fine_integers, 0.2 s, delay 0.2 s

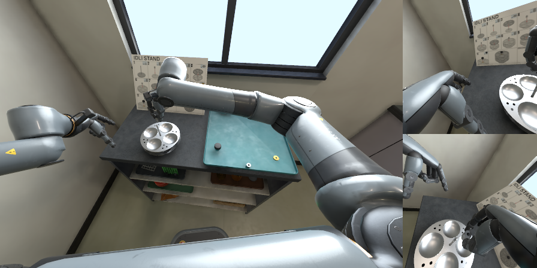R 557 134 165, -13 7 -99, 76 65 -5, 4, tips 17 32 123, 25 60 124, 6 44 67, -13 41 59. L 494 313 148, 10 -29 -95, -92 -40 2, 71, tips 17 13 122, 29 -105 124, 6 -43 75, -13 -40 67. Base. Head -5 50. Camera 127 -7 545, 64 -6 -77, -9 -100 0
55650,13405,16472,-12537,-27224,-170,401,1716,3179,12337,2473,6046,12423,560,4414,6744,-1336,4132,5922,49357,31321,14751,24526,-16061,3612,7078,1714,1283,12191,2901,-10546,12365,560,-4344,7472,-1310,-4022,6658,0,0,0,-906,8724

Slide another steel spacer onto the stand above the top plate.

54326,14100,15727,-12568,-27301,-216,0,1834,3572,12240,2491,5668,12314,560,4413,6788,-1334,4135,5914,49355,31338,14753,24525,-16062,3615,7012,1723,1287,12205,2911,-10539,12402,560,-4345,7483,-1312,-4022,6668,2,-1,3,-911,8727
